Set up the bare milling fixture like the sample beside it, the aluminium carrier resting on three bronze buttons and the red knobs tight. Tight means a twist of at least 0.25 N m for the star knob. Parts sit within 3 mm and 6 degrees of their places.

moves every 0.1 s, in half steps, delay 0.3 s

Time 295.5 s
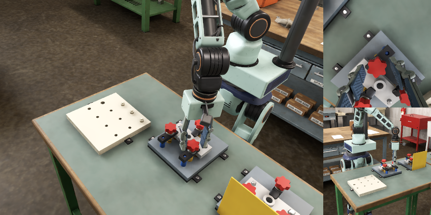C540 R538645381500600500405500468053e533523452

R500500500500384500500
R500500500500382500500e466540514
R500502500500380500500
R500502500500382500500
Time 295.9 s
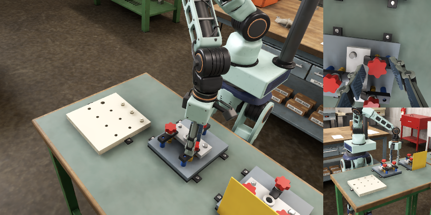C540 R538645381500600500466500406053e524531456

R500500500500382500500e472540511
R500500500499382502500
R500500500500380500500e476540508
R500500500500408500500
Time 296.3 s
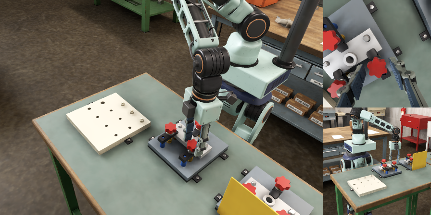C540 R538645381501600500552500414053e517539459

R500500500500458500500
R500500500500490500500
hold
hold
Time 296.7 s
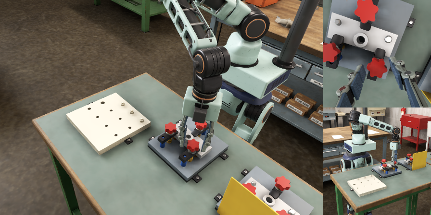C540 R538645381501600500598499480053e512547461

R500500500500502500460
R500500500500500500460
R500500500500500500460
R500500500500500500460
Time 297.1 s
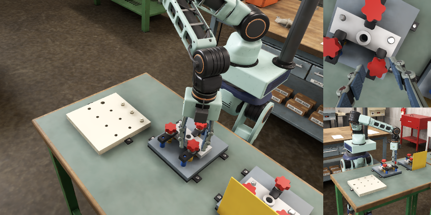C540 R538645381501600500599499485053e512547461

R500500500500500500490
R500500500500500500490
R500500500500528500490
R500500500500574500500e513478493
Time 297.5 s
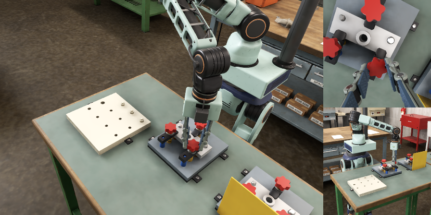C540 R538645381501600500599499485034e512547461

R500500500500608500500
R500500500500618500500e523464489
R500500500500618500500
R500500500500618500500e526466488
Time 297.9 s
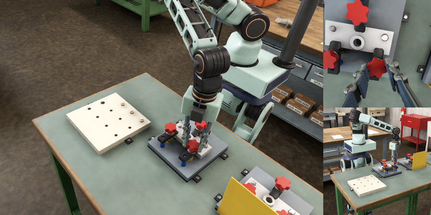C540 R538645381501600500580499440034e515542460

R500500500500620500500
R498500499500618500500
R498500499500618500500
R500500500500618500500e534466486
